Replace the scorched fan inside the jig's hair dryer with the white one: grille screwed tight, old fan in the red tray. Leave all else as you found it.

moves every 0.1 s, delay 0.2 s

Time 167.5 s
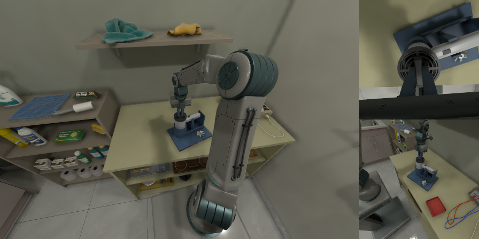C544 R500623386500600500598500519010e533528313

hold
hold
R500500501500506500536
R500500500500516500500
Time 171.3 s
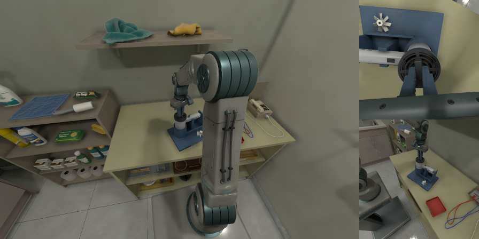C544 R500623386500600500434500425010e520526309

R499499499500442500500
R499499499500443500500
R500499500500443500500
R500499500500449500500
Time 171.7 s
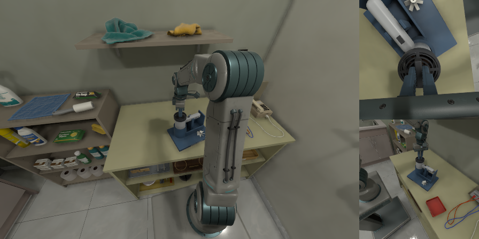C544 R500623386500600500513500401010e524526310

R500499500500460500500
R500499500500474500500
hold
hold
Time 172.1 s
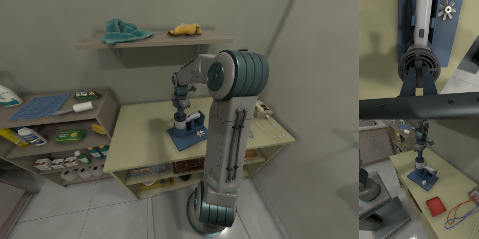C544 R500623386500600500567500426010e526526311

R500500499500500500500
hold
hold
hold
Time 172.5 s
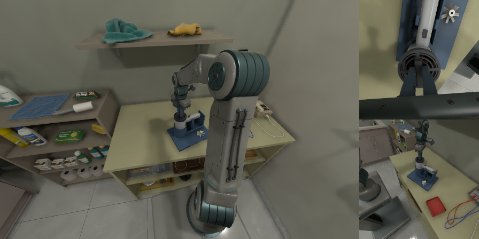C544 R500623386500600500569500427010e526526311

R500497500
R500494500
R500492500
R500493500
R500495500
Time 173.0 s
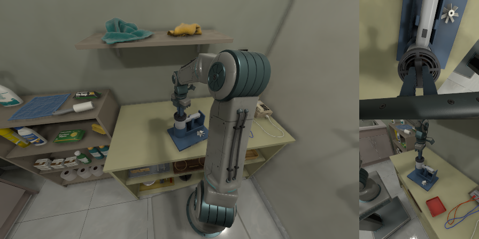C544 R500621386500600500569500427010e526526310

hold
hold
hold
R499494500
R497486500
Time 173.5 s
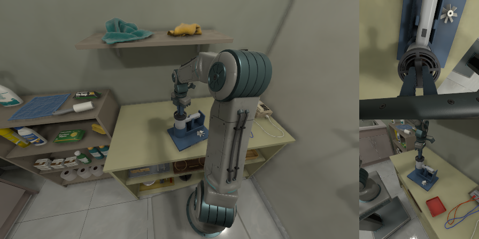C544 R500619386500600500569500427010e526526310

R487480498
R475480497
R460489497
R451502496
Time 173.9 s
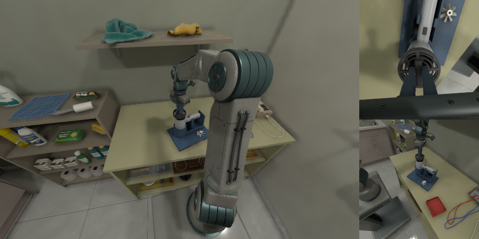C544 R496613386500600500569500427010e524525308

R453521496
R462537497
R471550498
R477558498e490517530
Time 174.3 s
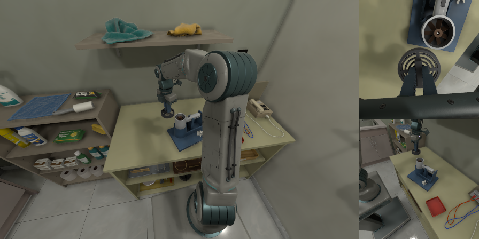C544 R477617385500600500569499427010e519528315

R479561498
R480560498
R482558498
R487555499
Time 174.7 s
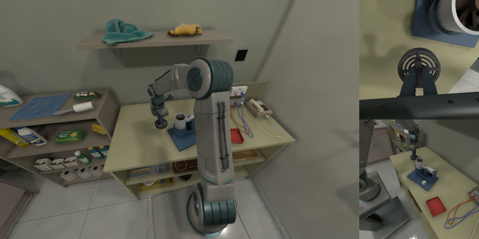C544 R467643384500600499569499427010e513537328

R493544499
R497532500
R499519500
R500509500
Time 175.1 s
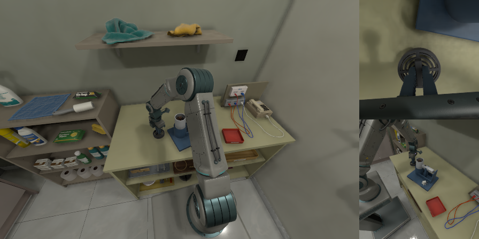C544 R462664383501600500569499427010e507546337

hold
R500500500
hold
hold
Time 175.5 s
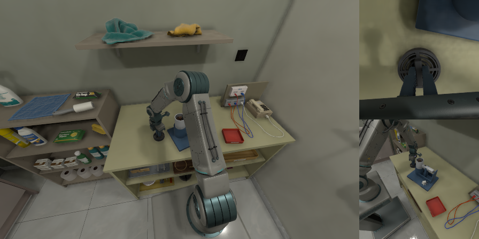C544 R462668383500600500569500427010e506548339

R500499500500500500518
hold
hold
hold
R501499500
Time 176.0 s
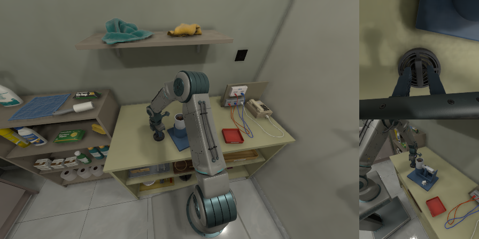C544 R462668383500600500569500427028e506548339

R501493500
R501485500
R505471500500501500500
R511459501500502500500
R518450501500502500500
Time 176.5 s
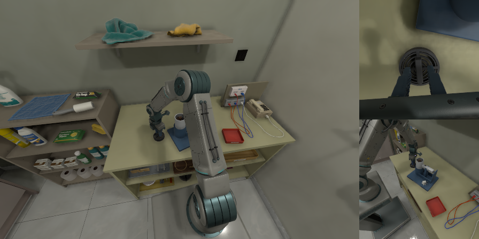C544 R462663383500600500569500427028e508544335

R523446502500503500500
R527445502500503500500
R528446502500503500500
R531451503
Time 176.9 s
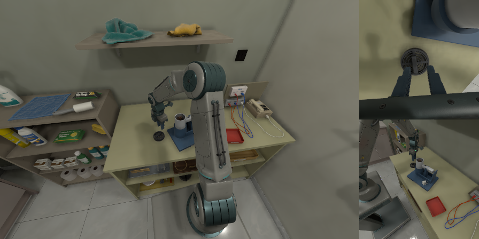C544 R470641384500600501566500425028e517533324

R535459503499502500500
R543474504499503500500
R547488505500503499500
R540500504500502499500
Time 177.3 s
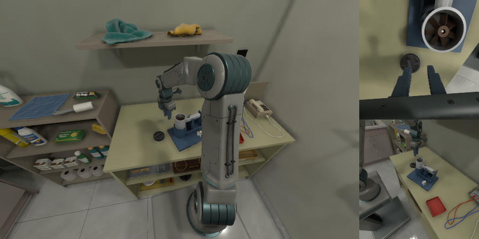C544 R484622385499600500563500422028e523527313

R527507502
R514508501500501500500
R505507501
hold
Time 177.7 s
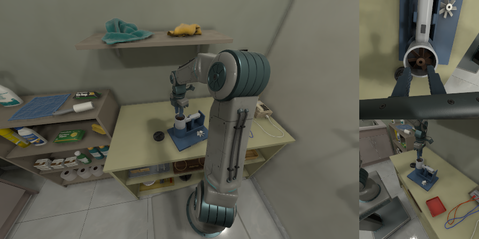C544 R499622386500600500561500421028e527526311

hold
hold
R500504500
R499508500
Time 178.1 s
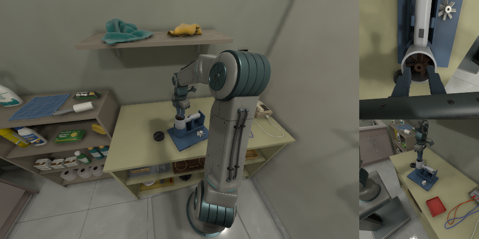C544 R500623386500600500560500420028e527526311

R499512500
R500513500
R500512500
R500508499
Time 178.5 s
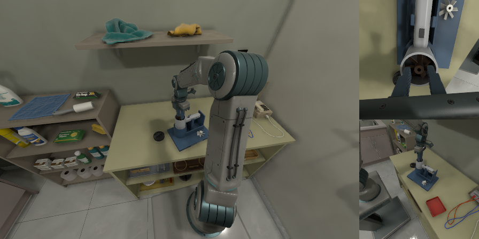C544 R499628386500600500560500420028e527527313

R500504500
R500501500
hold
hold
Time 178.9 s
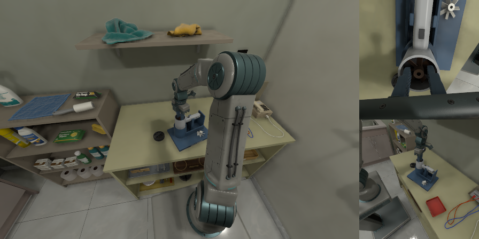C544 R500630386500600500560500420028e527528314

R500500500500500500471
R500500500
hold
hold
R500500500500505500500
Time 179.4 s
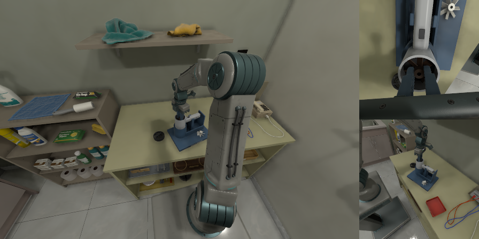C544 R499630386500600500560500420016e527528314

R500499500500514500500
R500498500500526500500
R500498500500538500500
R500497500500545500500
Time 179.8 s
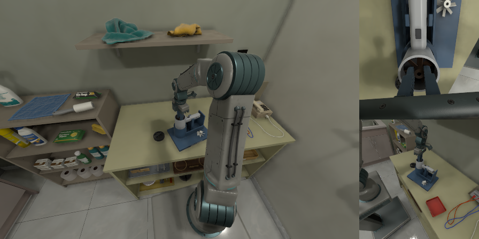C544 R499630386500600500543500410016e526528314

R500497500500547500500
R500497500500547501500
R500497500500547501500
R500496500500547500500
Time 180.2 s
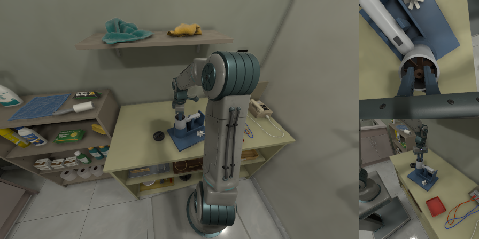C544 R499629386500600500476500403016e522527313

R500495500499546500500
R500495500499541500500
R501495500500533500500
R500496500500521500500
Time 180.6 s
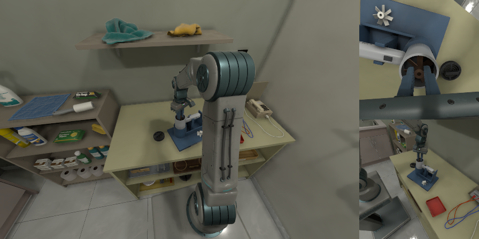C544 R499628386500600500421500438016e519527311

R500498499500509500500
hold
hold
R500496500
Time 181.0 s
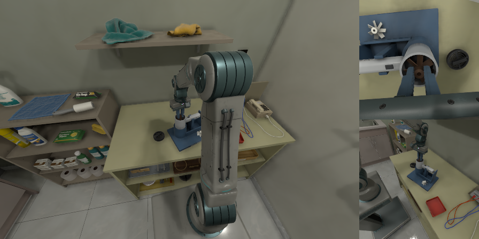C544 R499627386500600500411500454016e519526311

R500492500
R501484500
R505479500
R517478499
R532484498
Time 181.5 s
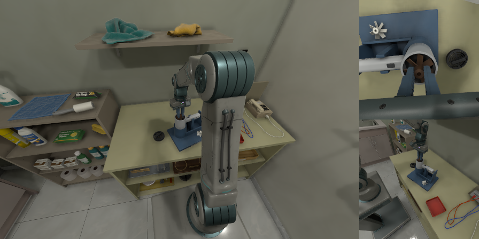C544 R500622386500600500411500454016e519525308

R547495498
R557506497500501500500
R560516497
R559522497
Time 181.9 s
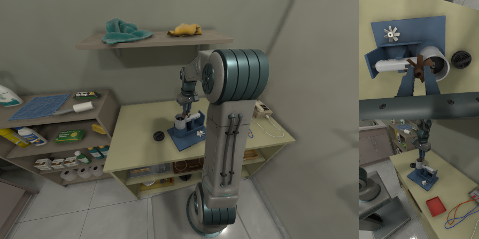C544 R515617385500600500411500454016e524524304

R559526497
R559528497
R558529497
R558529497
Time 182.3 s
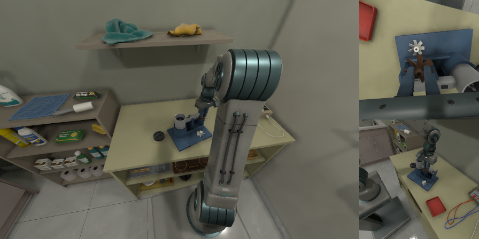C544 R541627383500600500411500455016e531525308

R558529497
R559528497
R559528498501501500500
R556528497
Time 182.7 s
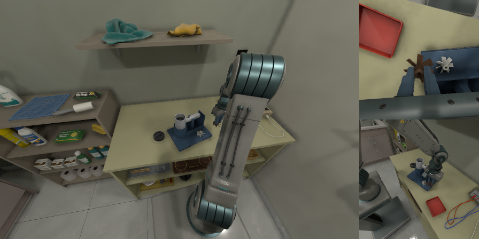C544 R566640382500600500411500455016e541530316

R549529497
R538528498500500499500
R523522499
R510515500
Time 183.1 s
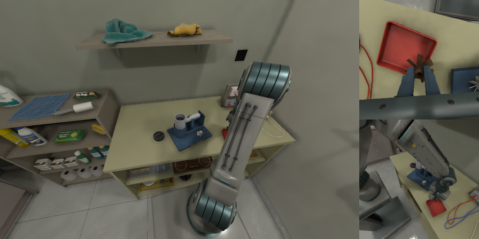C544 R588652380499600500410499456016e553538323

R502508500
hold
hold
hold
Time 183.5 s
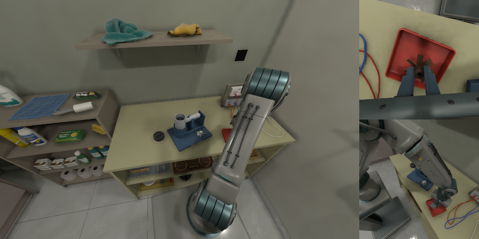C544 R593658380500600500410500456016e556541325

R500507500
R500515500
R500521500
R500522500
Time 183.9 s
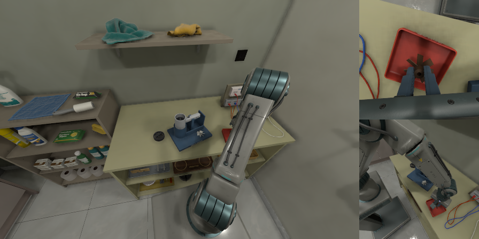C544 R593661380500600500410500456016e556542327

R500517499
R500510500
hold
R500501500
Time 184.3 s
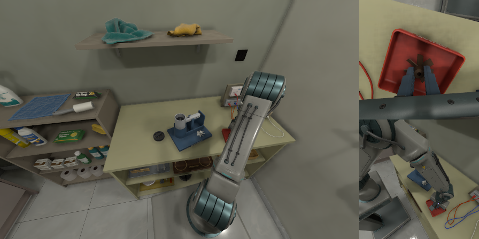C544 R593668380500600500410500456016e558546329

hold
hold
R500501500500500500516
hold
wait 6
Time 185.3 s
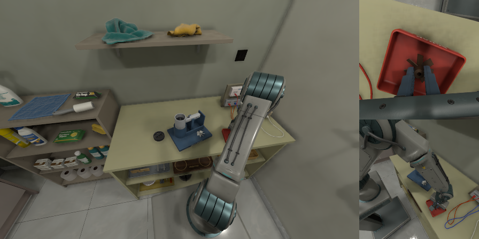C544 R593669380500600500410500456032e558546330

R500496500
R500490500
R496482500500501500500
R490474500
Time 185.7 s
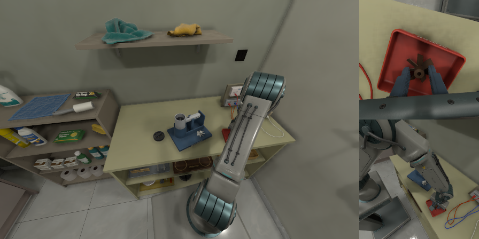C544 R593667380500600500410500456032e558545329

R478473501500501500500
R464479502500501500500
R452486503
R446490503500501500500
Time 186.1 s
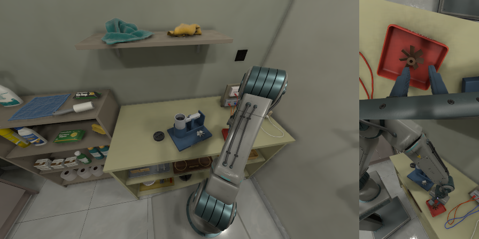C544 R584657381500600500410500457032e550538324

R444492503500502500500
R443492503
R443492503499501501500
R444493502499501501500
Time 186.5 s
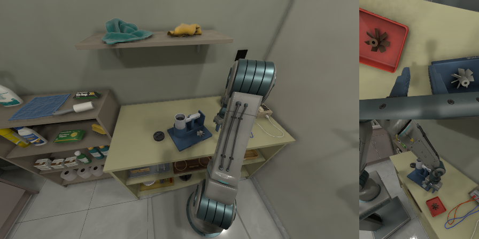C544 R560653382501600501409501459032e538533322

R451496503
R462503502500501500500
R477508501
R489509501
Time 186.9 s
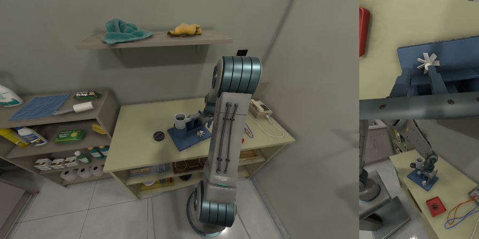C544 R539651384501600500408500460032e529532321

R497507500
hold
hold
R500500500
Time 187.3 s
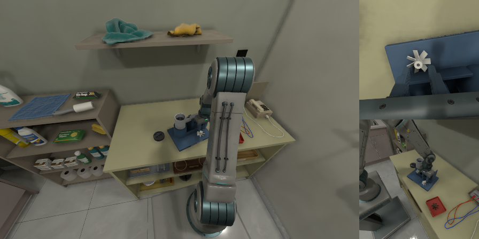C544 R536654384500600500408500461032e528533322

hold
R500502501500500500497
R501504501
R501510502
R501516501
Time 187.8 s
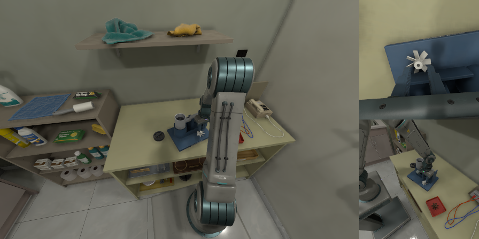C544 R536655384500600500408500461029e528533323

R500519501
R500517500
R500513500
R500509500
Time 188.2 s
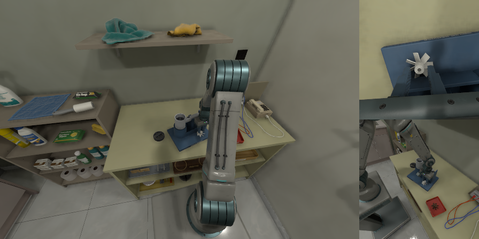C544 R537662384500600500408500460029e529536328

R500505500
R500502500
hold
hold
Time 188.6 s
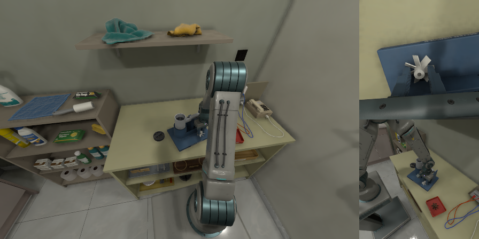C544 R537665385500600500408500460029e529538330

R500500500500500500471
hold
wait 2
R500497499
R501491499
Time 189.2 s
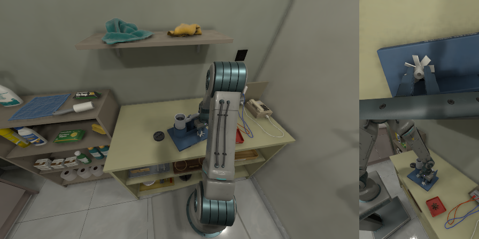C544 R537665385500600500408500460016e529538330

R501480499500496500500
R501467499500490500500
R499459499500479500500
R497457500500465500500
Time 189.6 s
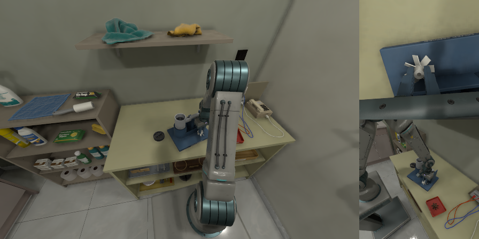C544 R537659384500600500410500457016e529534324

R495458501500455500500
R494459502500450500500
R493461502500447500500
R489463501500446500500
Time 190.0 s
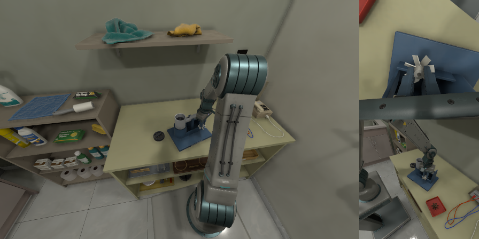C544 R535641384500600500445500416016e532528313

R483467501500447499500
R475472500500447499500
R469478501500447500500
R466483501500447500500
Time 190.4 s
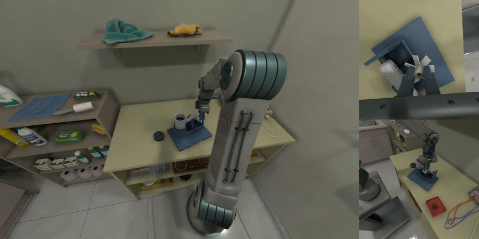C544 R529625385501600500521500402016e531525307

R463488502500447500500
R461493501500447500500
R462499501500447500500
R464502501500448500500
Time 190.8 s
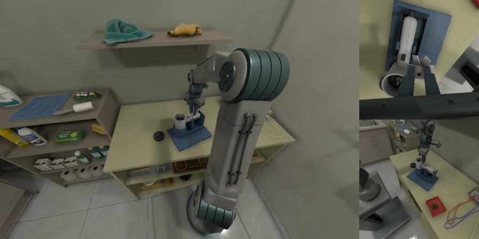C544 R514619386501600500584500446016e530525307

R472505501500455500500
R482508501500467500500
R492508500500480501500
R498506500500491501500
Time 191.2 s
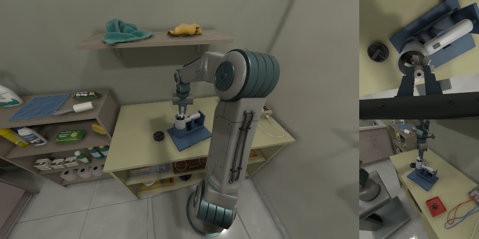C544 R501620386501600500599499514016e530527311

R500503500
hold
hold
hold
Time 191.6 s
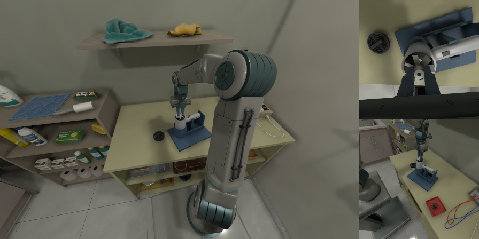C544 R499622386500600500596500527016e530527312

R500502499
R500505499
R500507499
R500508500
R500509500
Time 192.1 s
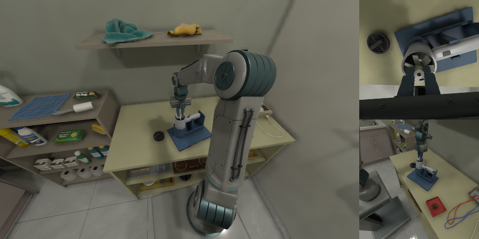C544 R500624386500600500596500526016e531527313

R500509500
R500510500
R500512500
R500515500
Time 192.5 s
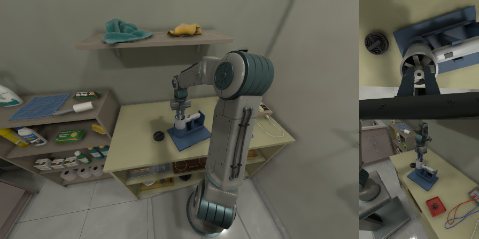C544 R499627386500600500596500526016e531528314

R500516500
R500516500
R500515500
R500518500
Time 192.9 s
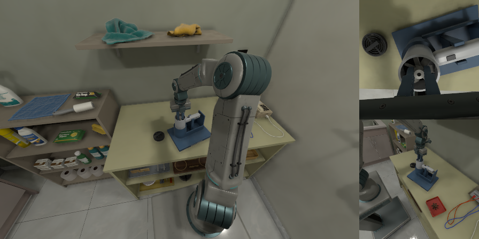C544 R499631386500600500596500526016e531529316

R500520500
R500521500
R499502503500500500500
hold
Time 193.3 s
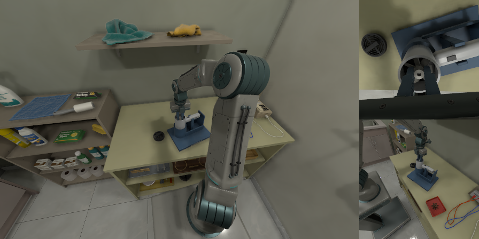C544 R499631387500600501596500526016e530529317

hold
R500502500
hold
hold
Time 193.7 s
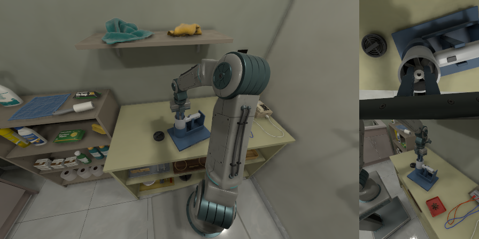C544 R499631387500600501596499526016e531529316

R500500500
R500500499499500501500
R501499499
R501498499
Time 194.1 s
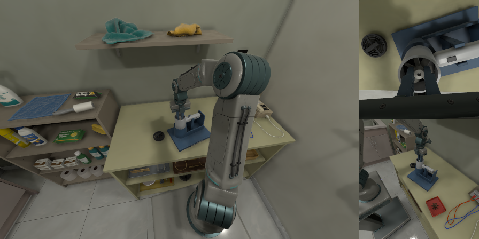C544 R499631386500600500596500526016e531529316

hold
hold
hold
R500500500
R500501500500500499513
